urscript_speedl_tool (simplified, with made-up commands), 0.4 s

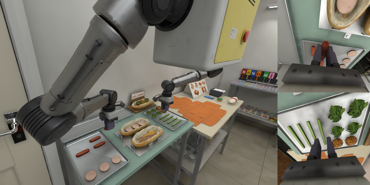R 210 439 848, 0 100 0, -64 0 77, 20. L -143 430 600, 0 100 0, 66 0 -75, 17. Camera 514, 1 35 94, 100 -4 0

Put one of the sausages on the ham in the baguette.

right: speedl(in_tool([0.000, 0.000, 0.000, 0.00, 0.00, 0.00]), a=5)
right: rq_move(202)
left: speedl(in_tool([0.203, 0.049, 0.002, 0.00, 0.00, 0.00]), a=5)
left: rq_move(215)
